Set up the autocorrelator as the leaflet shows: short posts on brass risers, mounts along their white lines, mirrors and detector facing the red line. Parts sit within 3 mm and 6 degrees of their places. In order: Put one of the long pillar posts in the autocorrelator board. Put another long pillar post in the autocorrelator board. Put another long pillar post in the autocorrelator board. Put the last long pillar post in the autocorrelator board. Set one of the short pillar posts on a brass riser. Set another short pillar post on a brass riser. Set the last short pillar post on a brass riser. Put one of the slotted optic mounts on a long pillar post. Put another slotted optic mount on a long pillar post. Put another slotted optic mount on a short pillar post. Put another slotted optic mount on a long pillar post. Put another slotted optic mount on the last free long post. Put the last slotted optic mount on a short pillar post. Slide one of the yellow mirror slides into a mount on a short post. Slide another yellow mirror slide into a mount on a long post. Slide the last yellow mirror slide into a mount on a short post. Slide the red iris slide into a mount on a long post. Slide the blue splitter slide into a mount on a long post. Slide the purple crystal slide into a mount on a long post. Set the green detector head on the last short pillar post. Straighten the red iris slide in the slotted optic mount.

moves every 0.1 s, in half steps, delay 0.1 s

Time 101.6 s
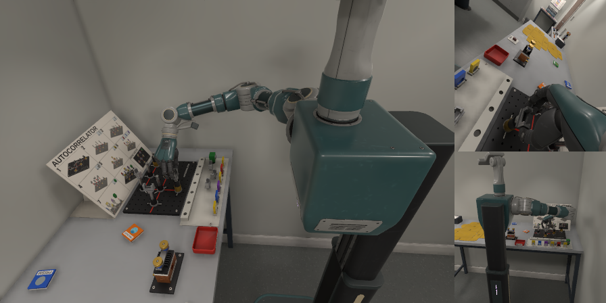C536 R438650426501600497482497402035t515520624i524573626m506567625r490543556l478542551e517587460

Rt500495500i500505500m500509500r500500503l500499503
R502494498500502500500t500497500i500503500r500499503
R502472498500510500500r500498507l501498506
R506450499502522500500r500499504
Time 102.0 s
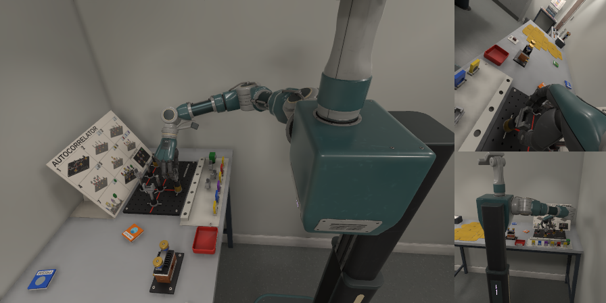C536 R438650426501600497481497402046t515516624i524578626m506576625r490542558l478541553e517587460

R524448502502540502500r500500504l500500503
R543462506502558502500t500504500i500496499m500497500r500499504l500500503
R559486509502568500500t500505500i500494499m500495500
R565506508500570500500t500505500i500495500
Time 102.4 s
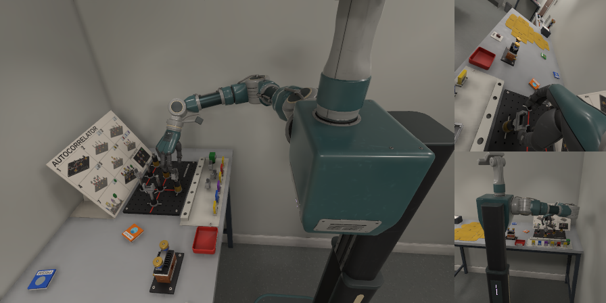C536 R442641427500600498456499410045t515516624i524577626m506577625r490541564l478540558e529580465

R567522508500570500500t500501500i499500500m501500500
R567532508500568500500t500505500i499498500m500498500r500501499l501500499
R563538506500562500500t500501500i500499500r500501500l501500500
R555540505500556500500t500502500m500498500
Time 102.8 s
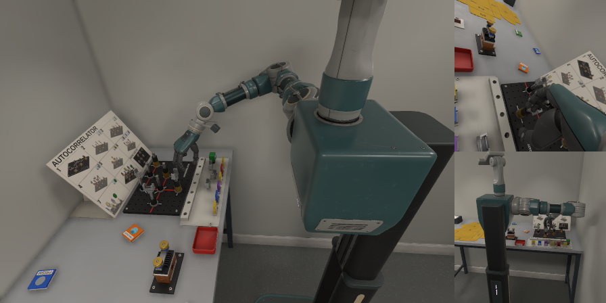C536 R456645429500600500418500443037t515521624i523573625m506573625r490540566l479539559e548571468

R549544503500552498500r500500501
R543548504500550498500
R539552504502550500500
R528550503502546500500
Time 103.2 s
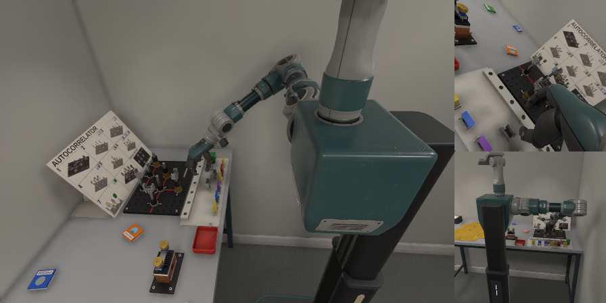C536 R465653431501600499404500473034t515523624i524572625m506571625r490540566l479539560e555567468

R516546501500538500500
R506530499500524500500
hold
R502502498
